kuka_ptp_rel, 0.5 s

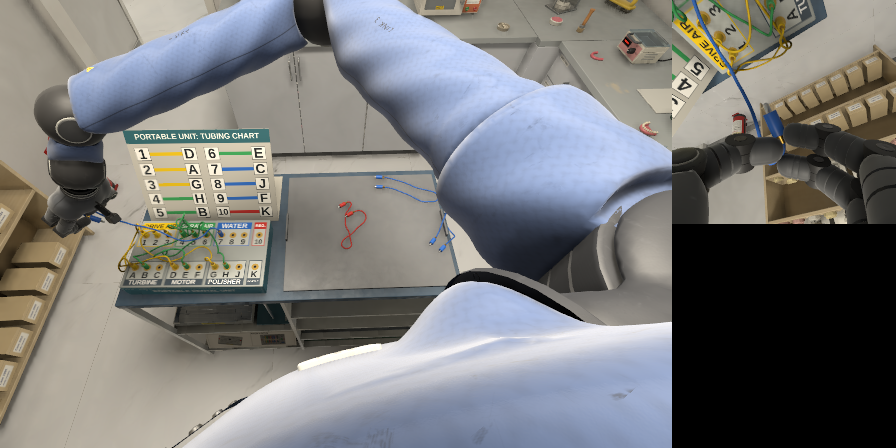R joints 86 6 -101 99 -50 -29 51, 738 328 282, 38 45 -81, -57 80 18, 0, tips 0 -12 158, 15 9 160, -15 5 160. Torso joints 925. Base. Head -25 58. Camera 121 -30 905, 47 -22 -85, -43 -90 0

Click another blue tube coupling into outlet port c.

PTP_REL {A1 -10.49, A2 5.62, A3 -7.97, A4 3.37, A5 24.15, A6 -11.74, A7 -10.43}
GRIP(0.4)
